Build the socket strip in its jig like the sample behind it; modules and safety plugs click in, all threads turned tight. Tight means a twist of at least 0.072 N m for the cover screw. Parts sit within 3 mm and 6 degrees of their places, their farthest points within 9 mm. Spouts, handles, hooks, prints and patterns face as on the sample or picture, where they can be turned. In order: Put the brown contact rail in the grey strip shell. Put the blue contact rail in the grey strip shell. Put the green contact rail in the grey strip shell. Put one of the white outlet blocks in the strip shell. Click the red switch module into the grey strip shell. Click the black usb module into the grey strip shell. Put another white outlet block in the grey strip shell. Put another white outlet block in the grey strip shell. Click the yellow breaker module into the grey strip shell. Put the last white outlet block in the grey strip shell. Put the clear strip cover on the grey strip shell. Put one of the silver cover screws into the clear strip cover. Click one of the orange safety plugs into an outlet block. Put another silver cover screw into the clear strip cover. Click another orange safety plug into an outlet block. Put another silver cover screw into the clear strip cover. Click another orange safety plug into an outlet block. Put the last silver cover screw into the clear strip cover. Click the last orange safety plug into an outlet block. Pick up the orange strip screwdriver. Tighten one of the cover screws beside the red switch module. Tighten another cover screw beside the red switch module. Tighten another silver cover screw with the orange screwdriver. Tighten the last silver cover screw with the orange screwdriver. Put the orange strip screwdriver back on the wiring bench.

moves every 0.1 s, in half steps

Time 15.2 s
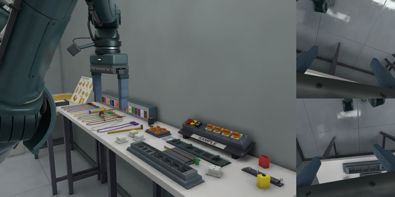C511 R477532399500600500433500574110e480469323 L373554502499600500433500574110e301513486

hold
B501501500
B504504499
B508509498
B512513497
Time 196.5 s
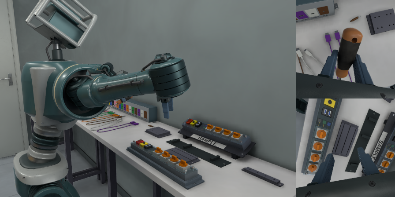C511 R522558479511595528532470590050e515513388 L464569593544590505512500401032e365521599

R491468559516466496500 L536486447501538490500
R491468559518466496500 L536488445499538490500
R489468560518466498500 L536488445497538490500
R487468558518466498500 L536488445499538490500
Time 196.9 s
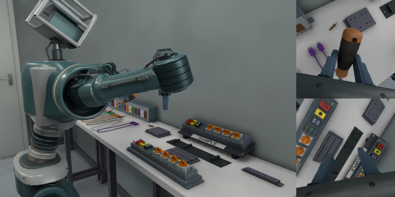C511 R520552492504591542509458590050e517511394 L472567582549586492484499401032e370520600

R489468558518466500500e511486527 L536486445499536492500e535490504
R489468558516466500500 L536486445497536492500e537488504
R489468558516466502500 L536486445495538491500
R487468558516466502500 L534488446495538491500
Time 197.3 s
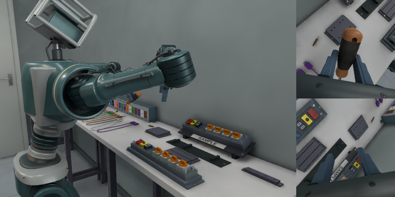C511 R517545504491585552487447584050e520509400 L480564570551583476458499409032e378519601

R487466558519466504500 L534486446495538493500
R487466556519466504500 L534486446495538493500
R487468556517466506500 L534486446495538493500
R483470556515466506500 L533488444493536493500
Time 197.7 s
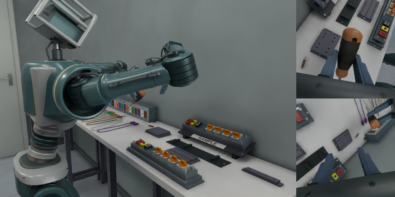C511 R514538516474578558469437571050e524510410 L487561558546579459434499424032e389520601

R481476557515468506500 L533486442493536493500
R475500559513472507500e515510555 L539484437493532493500e565498490
R471522558511476507500e513514555 L542484432495528495500
R473532546507486505500 L537488443498518496500
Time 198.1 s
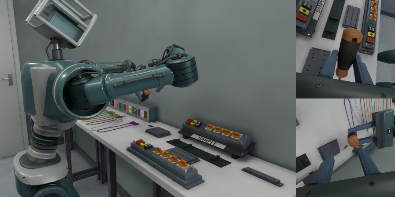C511 R508539528460571558459430558050e527512422 L496558545539575447419500441032e402520599

R481528528504494502500 L525492461
R488516514 L514492480
L503496494500500500500
hold
L500500500
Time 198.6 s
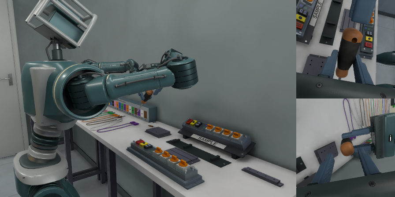C511 R506542531459570558459429557050e527514425 L499557542538575446418500442032e408519598

R500502500
R495510511500502500500
R488522522
R481532528
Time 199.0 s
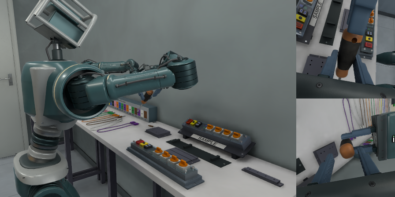C511 R505545534459570558459429558050e528514427 L499557541538575446418500442032e408519598

R478536531
R478538531
R480538531
R481532526
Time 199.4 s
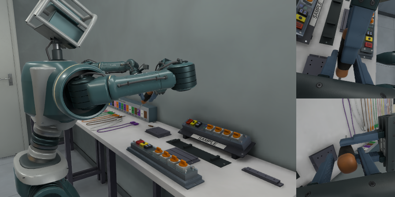C511 R500553540459571558459429558050e528517433 L499557541538575446418500442032e408519598

R487524522
R491514511
hold
hold
hold
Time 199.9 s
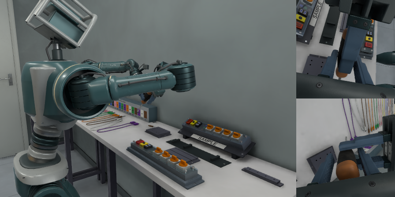C511 R498555542459570558459429558050e528518436 L499557541538575446418500442032e408519598

R500498500500500500460
R500498500500500500460
R500500500500500500460
R500500500500500500462
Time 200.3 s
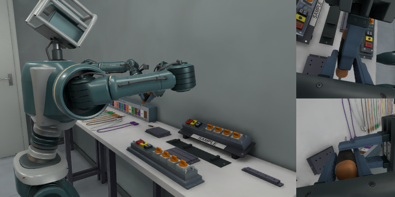C511 R498555543459570558459429557029e528518436 L499557541538575446418500442032e408519598

hold
hold
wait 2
L498498502500500500518
hold
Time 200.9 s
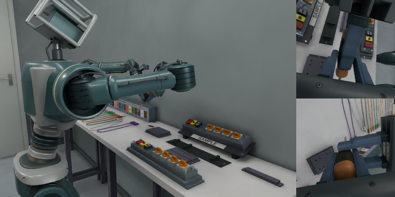C511 R498555542459571558459429558029e528518436 L499557541538575446418500442037e408519598

hold
hold
hold
hold
L497494504
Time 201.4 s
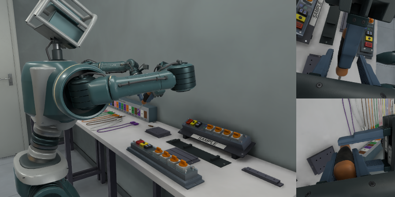C511 R498555542459571558459429558029e528518436 L498557542538575446418500442050e408519598

L491482511
L485468522
L478456533
L476454535
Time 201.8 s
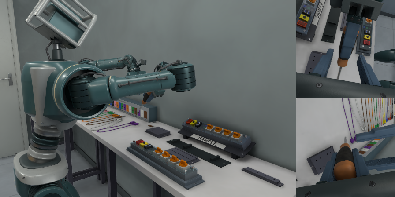C511 R498555542459571558459429558029e528518436 L495550547538575446419500442050e404518599

L481462526
L488478516
hold
L500498502
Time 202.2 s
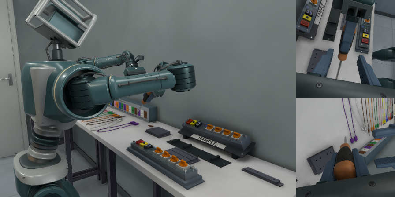C511 R498555542459571558459429558029e528518436 L493546550538575446418500442050e401517599

hold
hold
R496494484496498498500e497482494 L490500515
R490490467489496493500e496472486 L481500528
R487486455482490486500e495466489 L476500535
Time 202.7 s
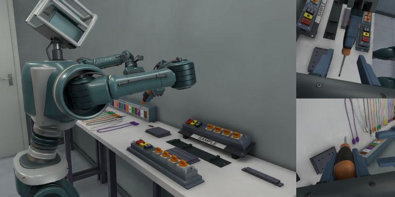C511 R498554539460573555457432559029e528515434 L491546553538575446418500442050e398517600

R486488449476486483500e492460497 L480500531
R490488447473484479500 L488500518
R489486445473484477500 L495500507
R490484447473484477500
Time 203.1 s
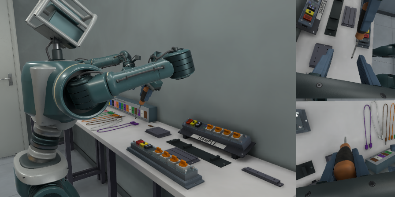C511 R495551528467587537441451564029e526506434 L488546557538575446418500442050e395518600

R490484447475486477500
R490486447475486477500
R490484447475484475500
R490484449477484475500
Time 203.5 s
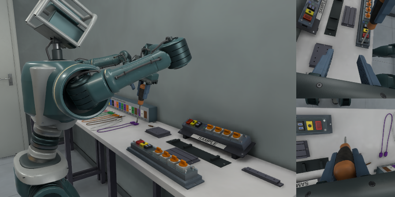C511 R493548517481597517428474564029e523498435 L488546557538575446418500442050e395518600

R492488451479484474500
R495510456479486476500e485470508
R496530466483488478500
R498540480490492487500
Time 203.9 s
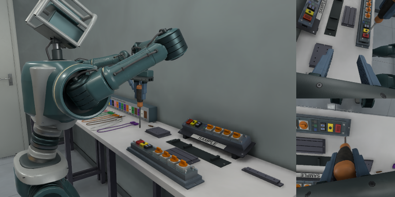C511 R491550508498600502419497558029e519492437 L488546557538575446418500442050e395518600

R499536492
R500522498
hold
hold
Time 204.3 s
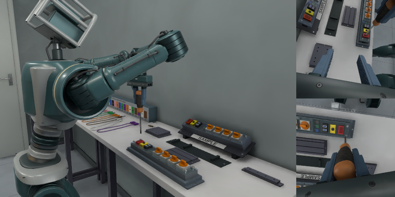C511 R491555507499600500418499557029e520493438 L488546557538575446418500442050e395518600

hold
R500510502500516500500
R498520504500530500500
R498524504500534500500
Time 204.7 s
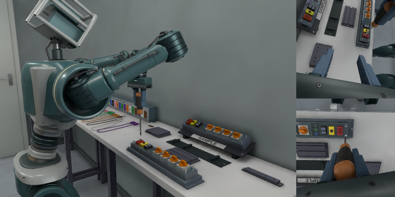C511 R491557507499600500426499568029e520494438 L488546557538575446418500442050e395518600

R498522504500532500500e497496508
R498526502500522500500e497498508
R498526500
R500518500
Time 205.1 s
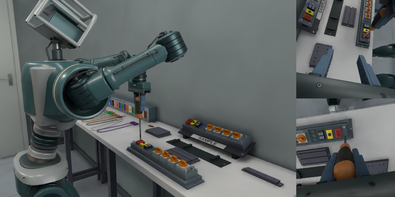C511 R491562508499600500437499577029e520494440 L488546557538575446418500442050e395518600

hold
hold
hold
R500506502500542500500
R500506502500590500500e488478501
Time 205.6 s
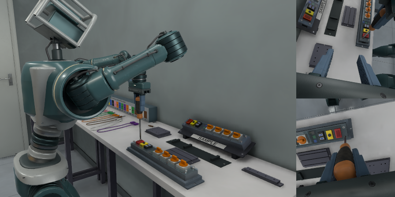C511 R491562508499600500445500584029e520493440 L488546557538575446418500442050e395518600

R502504502502612500500
R502504502502616500500
R502504502502616500500e482470502
R502504502500616498500
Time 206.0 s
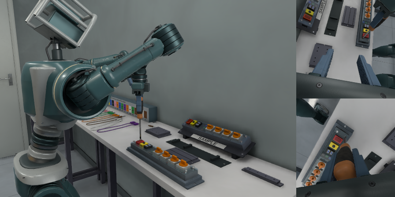C511 R491562508499600500525500597029e516487440 L488546557538575446418500442050e395518600

R502504502500614498500
R504504502502616498500e474466503
R504504500502616498500
R504504500502616498500e466462506
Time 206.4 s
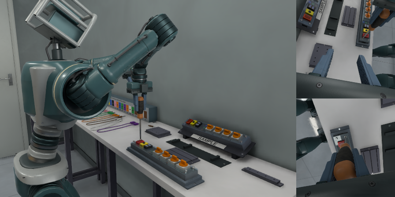C511 R491562508500600500588500547029e512481441 L488546557538575446418500442050e395518600

R504504500500616498500
R504506500500616498500
R504506498500616496500e459462513
R504504498500616496500e465470510
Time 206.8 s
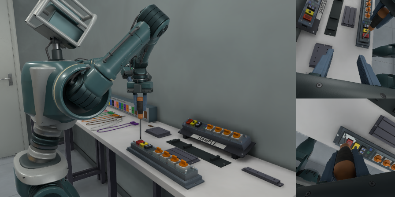C511 R492562508499600500594501466029e505473442 L488546557538575446418500442050e395518600

R504504498500616496500e477482509
R504506498500616496500e487490508
R502506496500616498500e495494505
R502504496500614496500e500500502
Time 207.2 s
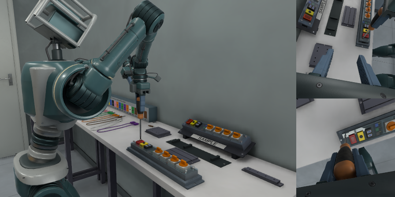C511 R492562508500600500538501407029e502471442 L488545557538575446418500442050e395518600

R502504498498614498500e500500504
R502502498498606498500e493496505
R502492498
R502482498498500498500
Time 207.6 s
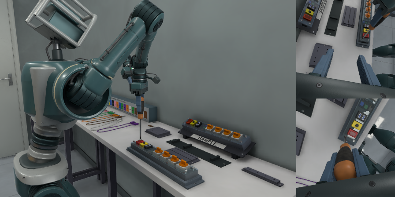C511 R491562507499600500472500404029e501471442 L488546557538575446418500442050e395518600

R502482500498442498500
R502492502500406500500
R502500502500388502500
R500500502500386502500
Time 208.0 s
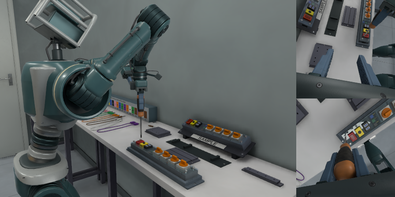C511 R492560507500600499529499404029e507476440 L488546557538575446418500442050e395518600

R500500502500386500500e530532496
R498500504500386500500
R498500502500384500500
R500500502500386502500
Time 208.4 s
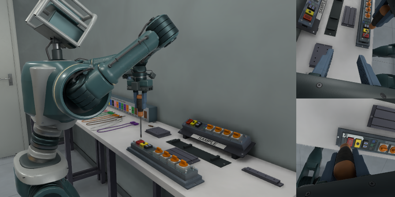C511 R492560508501600500591499458029e514483440 L488546557538575446418500442050e395518600

R498500502500386502500e520530498
R498500502500386500500
R498498502500384500500
R498498500500386500500e516528500
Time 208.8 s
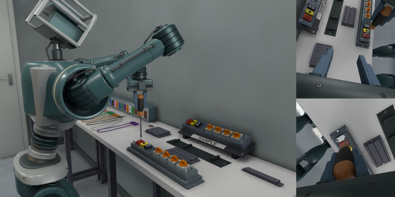C511 R492560508501600501592499539029e518490439 L488546557538575446418500442050e395518600

R498500500500384500500
R496500500500384500500
R496500498498386502500e512526503
R498500498498384500500
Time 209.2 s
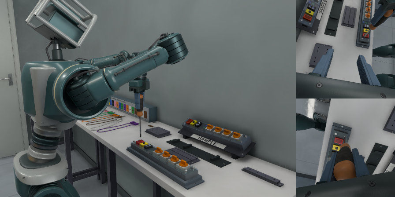C511 R491560508500600501533499594029e521496440 L488546557538575446418500442050e395518600

R498500498500384500500
R498500498500386500500e510524503
R500500500500386500500
R500500498498384500500e508520503
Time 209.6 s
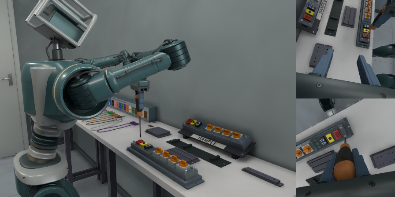C511 R491560508500600501452499588029e523501440 L488545557538575446418500442050e395518600

R500500498498384500500
R500500498500390500500
R500512498500418500500e506520501
R500522500500450500500e504514502
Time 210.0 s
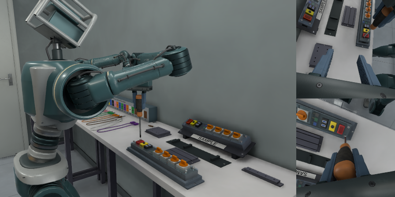C511 R491561507500600500405500532029e525506440 L488546557538575446418500442050e395518600

R500518500500476500500
hold
hold
hold
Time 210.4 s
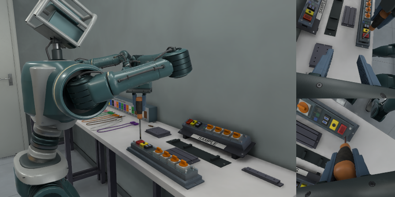C511 R491562507500600500402500521029e525507441 L488546557538575446418500442050e395518600

R500504502500548500500
R500504502500594500500
R502504502500616500500e494480497
R502504502502616500500
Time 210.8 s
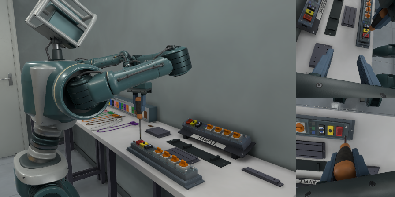C511 R491562508499600500426500567029e524505441 L488546557538575446418500442050e395518600

R502504502502618500500
R502504502502618500500e492476497
R502504502500618500500
R502506502500618498500
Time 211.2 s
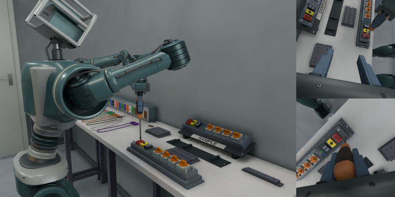C511 R491562508499600500500500600029e523500440 L488545557538575446418500442050e395518600

R502506502500618498500e488474501
R504506502502618498500
R504506500502618498500
R504506500502618498500e486472500
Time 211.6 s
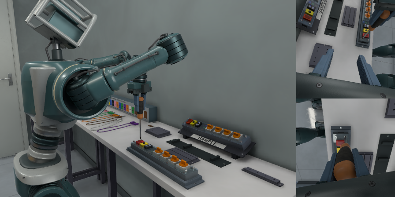C511 R491562508499600500575500567029e521495440 L488546557538575446418500442050e395518600

R504506500502618498500
R504506500500618498500
R504506500500618498500e482468502
R504506498500616496500
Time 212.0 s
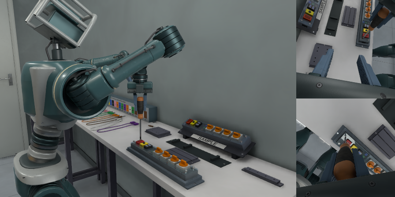C511 R492562508499600500599501489029e518489440 L488546557538575446418500442050e395518600

R502506498500618496500
R502506498500618496500
R502506498500618498500e472464505
R502506496500618498500
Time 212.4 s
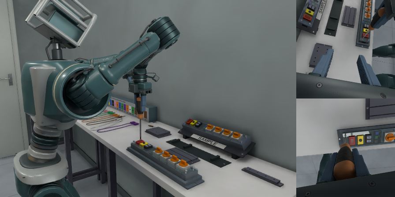C511 R492562508500600500559500419029e513482440 L488546557538575446418500442050e395518600

R502506496500618498500
R502506498498618498500
R502506498498618498500e460460517
R500504498498608498500
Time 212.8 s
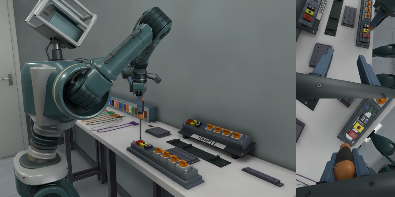C511 R492562507499600500480500402029e507475441 L488546557538575446418500442050e395518600

R502494498
R502484498498500498500
R502482498498444498500
R502490500500406500500
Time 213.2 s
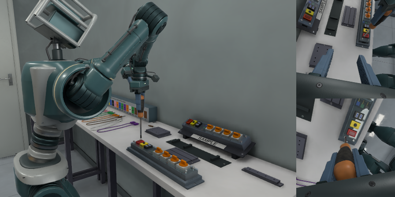C511 R492560507500600499472499404029e505473441 L488546557538575446418500442050e395518600

R502498502500390500500
R502500502500386500500
R500500502500384500500e528534497
R500500502500386502500
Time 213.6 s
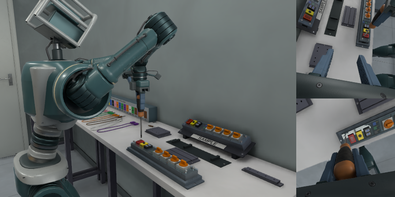C511 R492560507501600500551499414029e512481439 L488546557538575446418500442050e395518600

R500500504500386502500
R500500502500386500500e520530500
R498500502500384500500
R498500502500384500500
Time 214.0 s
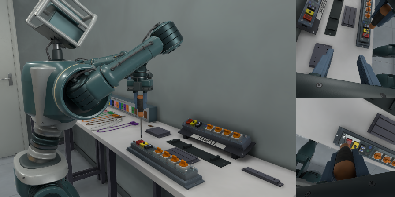C511 R492560508501600500598499480029e517488439 L488546557538575446418500442050e395518600

R498500502500386500500e516528502
R498500502500386500500
R498500500500384500500
R498500500498384500500e512526503
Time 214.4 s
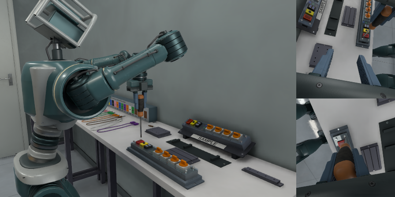C511 R492560508500600501580499559029e521494439 L488546557538575446418500442050e395518600

R498500500498386500500
R496500500498386500500
R498500500500384502500e510522501
R498500498500384502500
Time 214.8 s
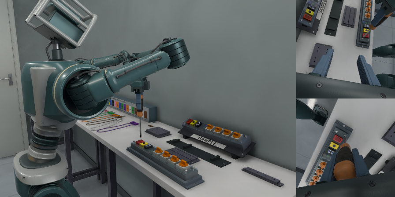C511 R491560508500600501510500600029e523499440 L488546557538575446418500442050e395518600

R498500498500384500500
R498500498500386500500
R500498498500386500500e504518503
R500500498500390500500
